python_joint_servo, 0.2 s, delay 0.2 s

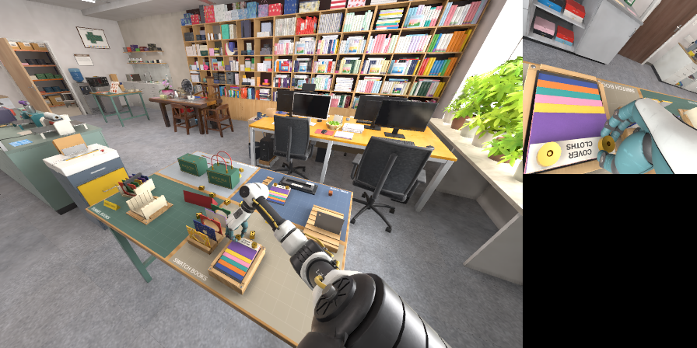R joints 24 34 83 68 -96 -68, 469 -352 77, 0 0 -100, 31 95 0, 17, tips 15 31 124, 24 62 125, 6 63 125, -10 40 65, -21 39 59. Torso joints 428. Base. Head -46 32. Camera 56 -69 712, 59 -60 -54, -72 -70 0
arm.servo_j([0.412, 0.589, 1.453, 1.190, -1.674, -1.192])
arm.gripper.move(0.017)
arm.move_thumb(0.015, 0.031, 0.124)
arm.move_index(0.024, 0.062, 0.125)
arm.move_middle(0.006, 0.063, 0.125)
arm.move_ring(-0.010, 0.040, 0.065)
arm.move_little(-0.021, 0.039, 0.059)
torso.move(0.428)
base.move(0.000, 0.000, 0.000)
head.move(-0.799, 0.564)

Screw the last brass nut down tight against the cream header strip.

arm.servo_j([0.237, 0.640, 1.664, 1.092, -1.401, -0.742])
arm.gripper.move(0.001)
arm.move_thumb(0.016, 0.040, 0.121)
arm.move_index(0.023, 0.056, 0.124)
arm.move_middle(0.006, 0.059, 0.123)
arm.move_ring(-0.010, 0.040, 0.061)
arm.move_little(-0.020, 0.040, 0.055)
head.move(-0.796, 0.564)
